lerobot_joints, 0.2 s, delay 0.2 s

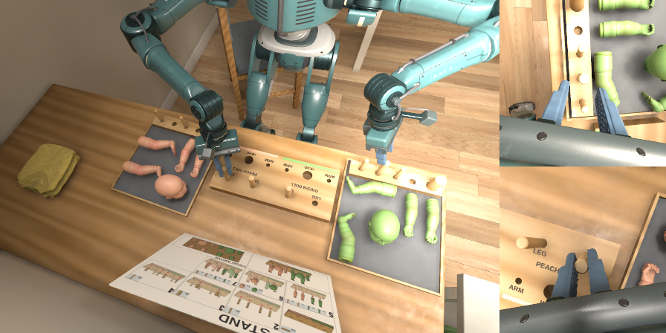R joints 89 23 -96 85 -104 65 -145, 573 -44 90, 34 18 -92, 49 -87 1, 15. L joints 112 64 -117 117 77 -92 126, 420 363 125, 10 36 -93, 97 -26 0, 36. Torso joints 326. Base. Camera 832 176 755, -39 -21 -90, -32 95 -8
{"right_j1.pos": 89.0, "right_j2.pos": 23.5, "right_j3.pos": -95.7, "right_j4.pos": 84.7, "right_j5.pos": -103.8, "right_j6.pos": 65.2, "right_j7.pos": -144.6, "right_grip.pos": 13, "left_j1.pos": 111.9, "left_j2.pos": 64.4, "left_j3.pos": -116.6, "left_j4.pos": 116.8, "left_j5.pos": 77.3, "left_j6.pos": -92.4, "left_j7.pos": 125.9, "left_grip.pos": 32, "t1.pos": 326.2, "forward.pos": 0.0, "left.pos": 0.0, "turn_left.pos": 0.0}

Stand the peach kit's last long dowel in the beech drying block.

{"right_j1.pos": 88.0, "right_j2.pos": 23.6, "right_j3.pos": -96.3, "right_j4.pos": 85.0, "right_j5.pos": -105.3, "right_j6.pos": 63.9, "right_j7.pos": -143.9, "right_grip.pos": 0, "left_j1.pos": 111.9, "left_j2.pos": 64.4, "left_j3.pos": -116.6, "left_j4.pos": 116.9, "left_j5.pos": 77.3, "left_j6.pos": -92.4, "left_j7.pos": 125.9, "left_grip.pos": 32, "t1.pos": 326.2, "forward.pos": 0.0, "left.pos": 0.0, "turn_left.pos": 0.0}
